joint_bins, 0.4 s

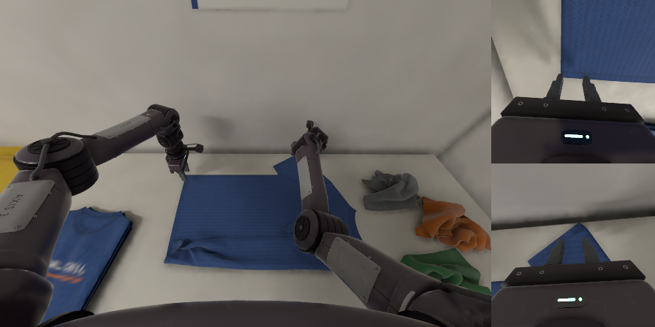R joints 41 -13 20 55 34 -59 -47, 713 -246 847, 45 0 -89, -1 -100 0, 35. L joints 78 26 -98 47 -74 1 22, 605 255 848, -1 0 -100, -100 0 1, 38. Torso joints 774. Base. Head 0 50. Camera 134 1 1480, 64 0 -77, 0 -100 0

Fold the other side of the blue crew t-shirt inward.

144 135 136 93 114 145 140 82 123 99 118 73 130 146 105 87 128 128 128 128 128 128
